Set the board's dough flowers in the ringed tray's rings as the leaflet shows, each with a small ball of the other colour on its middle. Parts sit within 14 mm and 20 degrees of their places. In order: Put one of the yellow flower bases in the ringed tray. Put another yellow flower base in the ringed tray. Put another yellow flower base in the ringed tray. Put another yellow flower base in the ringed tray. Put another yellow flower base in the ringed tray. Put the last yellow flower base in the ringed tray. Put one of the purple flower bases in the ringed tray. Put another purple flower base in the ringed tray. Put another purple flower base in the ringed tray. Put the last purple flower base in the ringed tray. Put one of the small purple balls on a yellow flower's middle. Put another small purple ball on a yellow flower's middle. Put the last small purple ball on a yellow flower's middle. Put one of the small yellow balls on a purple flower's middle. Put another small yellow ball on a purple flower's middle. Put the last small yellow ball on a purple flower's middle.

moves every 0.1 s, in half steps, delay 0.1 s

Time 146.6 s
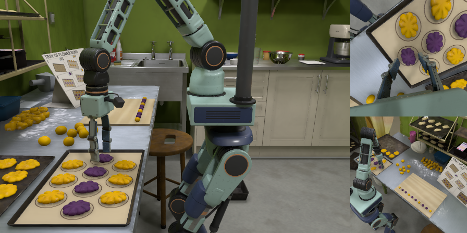C517 R445597474500600500475500403064e481460519

R512446576500516500500
R516468596501518499500
R516486604500520497500
R516494607500522497500
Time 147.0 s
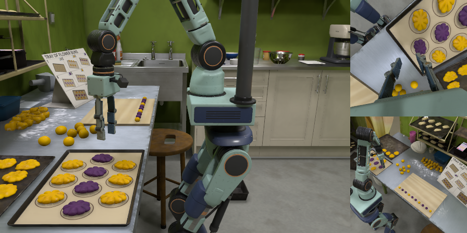C517 R448586489499600500465500406044e492451529

R518498605501520499500
R518500605503520500500
R518500608503520500500
R518500608500522500500
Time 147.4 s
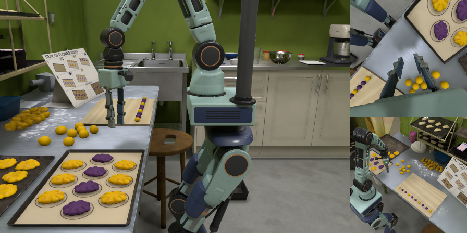C517 R451585512500600500451500413037e500446538

R518500605501522499500
R518500605501520499500
R518500605503520500500
R516500607503520500500
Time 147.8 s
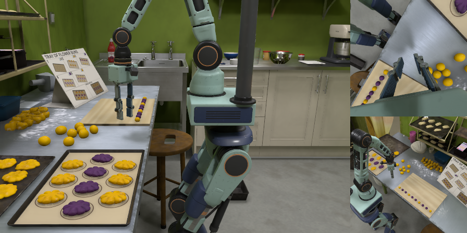C517 R455585535500600499437499422037e507444544

R518502605501520499500
R518504608501520499500
R518510605503520500500
R514516594503518500500
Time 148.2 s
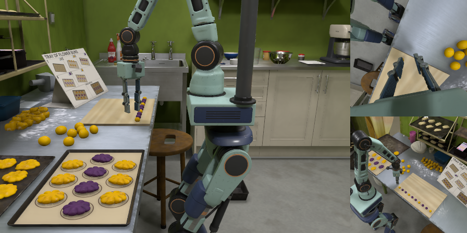C517 R459585559500600499426499433037e509443550

R509522570503514500500
R505524539503508500500
R502514515
R502504504
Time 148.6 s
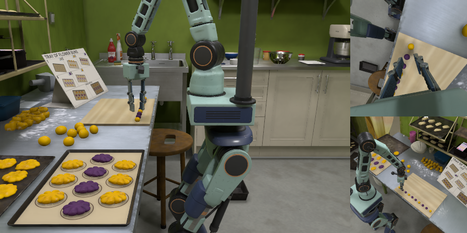C517 R461589574500600499420500441037e505445555

hold
hold
R500518503
R502536507
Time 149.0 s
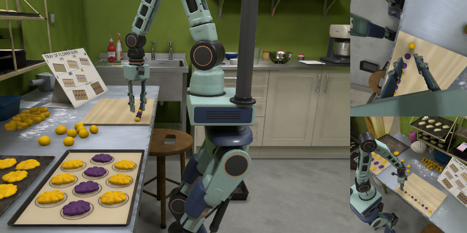C517 R461590574500600500420500441037e504445556

R500540506
R499530501500500500481
R500518500
R500508500
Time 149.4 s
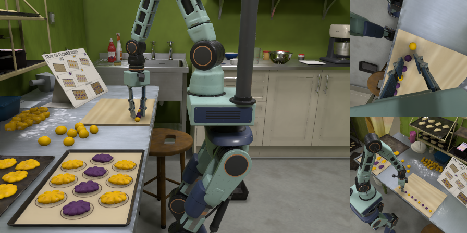C517 R462597575500600500420500441034e497449559

hold
hold
hold
R500502500
hold
